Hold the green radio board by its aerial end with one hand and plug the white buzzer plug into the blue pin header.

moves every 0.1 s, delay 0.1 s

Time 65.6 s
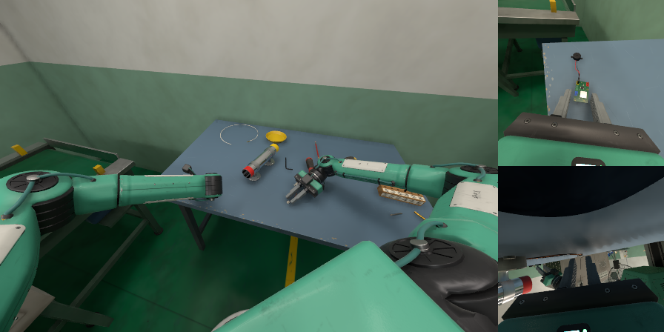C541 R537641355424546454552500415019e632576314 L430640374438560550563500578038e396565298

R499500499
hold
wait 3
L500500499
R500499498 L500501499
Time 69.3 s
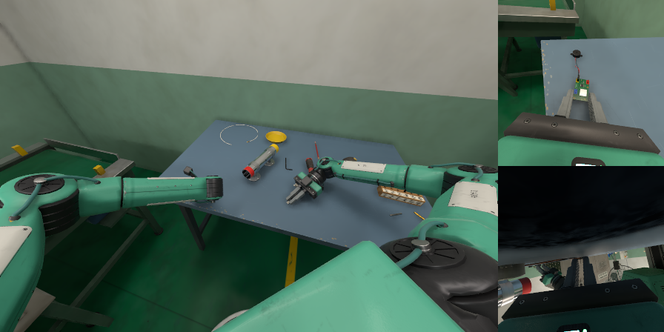C541 R537643355424546454552500415009e632576315 L430642374438560550563500578030e397567298

hold
R500492500502500497497 L500499499500500500492
R501483502504500493497
R502473504505501488497
R502466504506503485497
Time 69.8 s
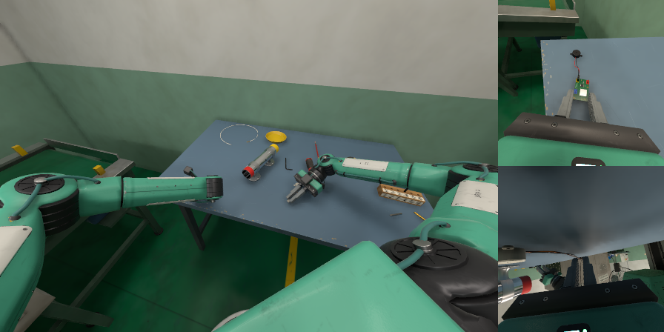C541 R537640356427551455552500415009e632574314 L430642374438560550563500578029e397567298

R500461504505507483497
R497458504504511482497
R495457503503514482497
R494455504502517482497
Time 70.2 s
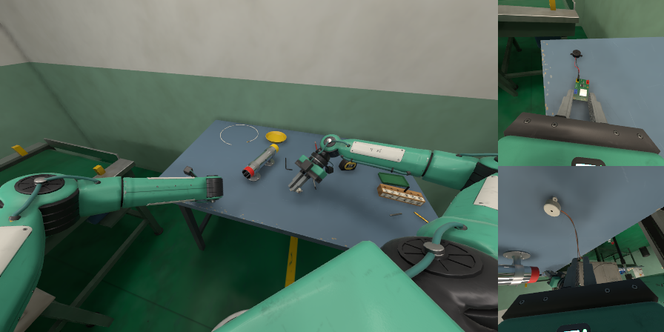C541 R537621359440574469539494408009e636565310 L430642374438560550563500578029e397567298

R493454504502520483497
R491454504502522484497
R488457506500524485497
R484462509497526487497
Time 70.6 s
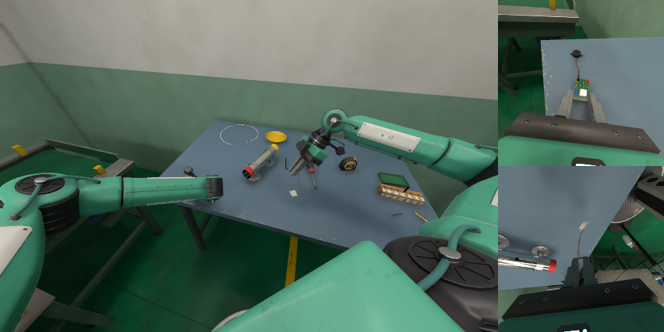C541 R535603361452587486512491401009e635563312 L430642374438560550563500578029e397567298

R479470511494527489500e473504535
R476476513491528491500
R473481514489528492500
R472487514487527493500
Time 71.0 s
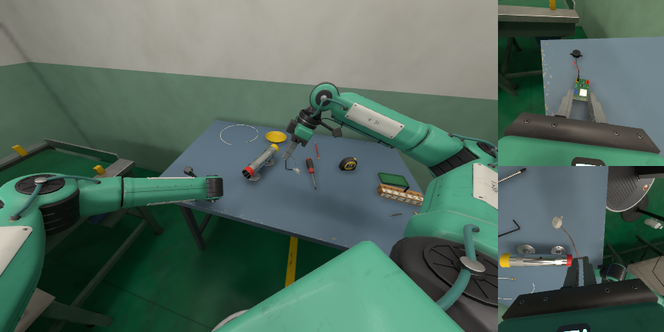C541 R526589366465594496469484406009e624565326 L430642374438560550563500578029e397567298

R470492515486527494500
R469495516485527494497
R469497516485526493497
R469498516485526493500
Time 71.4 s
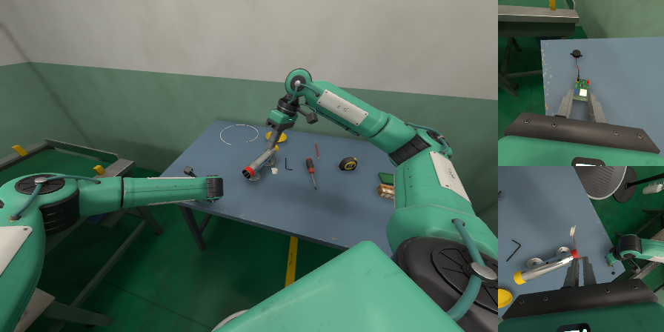C541 R512585375472595487429470437009e603566343 L430642374438560550563500578029e397567298

R468497516485526493500
R469498516486526492500
R469498516486526491500
R469498516486525490500
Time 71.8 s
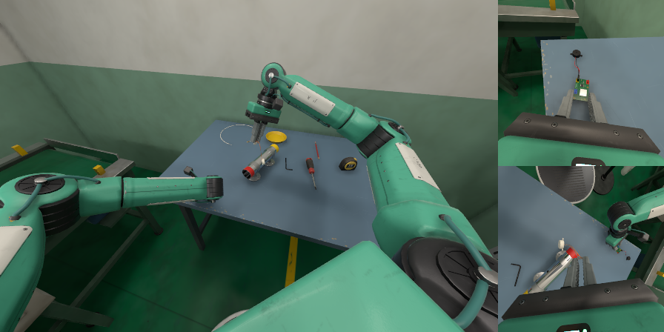C542 R498585383475594475407470478009e585565352 L430642374438560550563500578029e397567298

R469498516487524489500e457484514
R469498515487524489500e459480511
R472497514488523489500e459485508 Le502500501
R475498513490520490500
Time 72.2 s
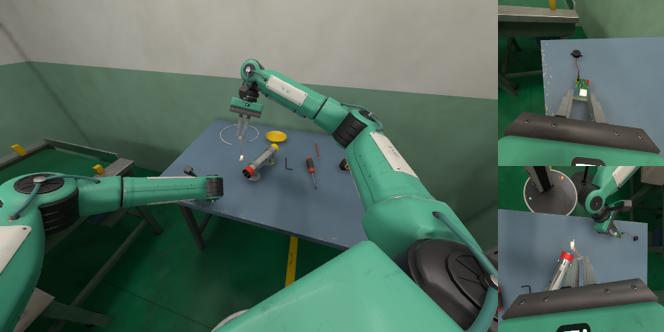C542 R486584389479591465402483514009e572559356 L430641374438560550563500578029e397566298

R481498510493515492500
R486498506495510494500e474493502
R493498502498505497500e487493500
hold
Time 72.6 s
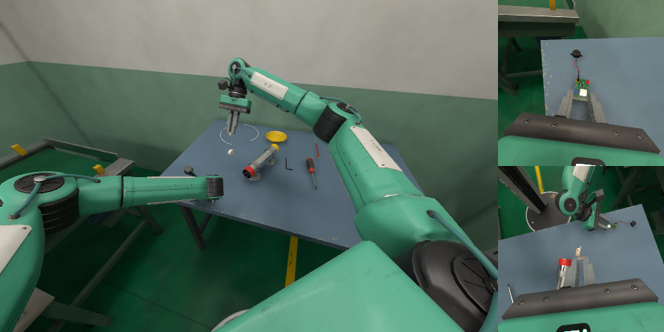C542 R478584394481589458408499538009e558555358 L431641374438560550563500578029e397566298

hold
hold
hold
hold
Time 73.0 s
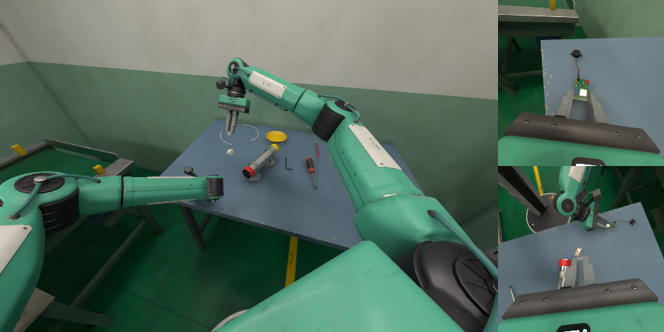C542 R477584395481589458408499540009e558554358 L430641374438560550563500578029e397566298

hold
hold
hold
hold
